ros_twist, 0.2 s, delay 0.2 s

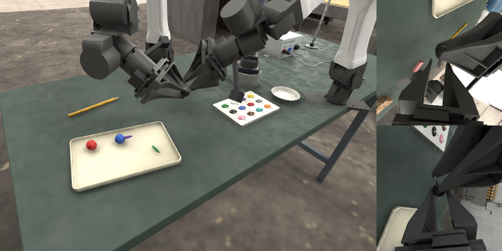R 305 -180 96, 6 80 -60, 7 59 80, 22. L 283 -173 105, -5 -80 -59, 29 -58 76, 26. Camera 790 -109 375, -78 -9 -61, -16 99 6

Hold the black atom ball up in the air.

right_twist: {linear: {x: 0.106, y: -0.032, z: -0.025}, angular: {x: -0.27, y: -0.16, z: 0.03}}
right_gripper: {position: 0.012}
left_twist: {linear: {x: -0.034, y: 0.125, z: 0.123}, angular: {x: -0.07, y: -0.03, z: 0.01}}
left_gripper: {position: 0.050}
